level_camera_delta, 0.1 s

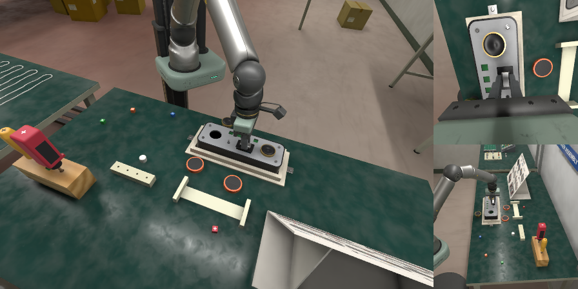R 123 471 420, 13 99 -5, -36 0 -93, 17. Base. Camera 550, 5 76 65, 100 -6 0

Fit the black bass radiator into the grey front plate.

R500504500500500500483 B500500500
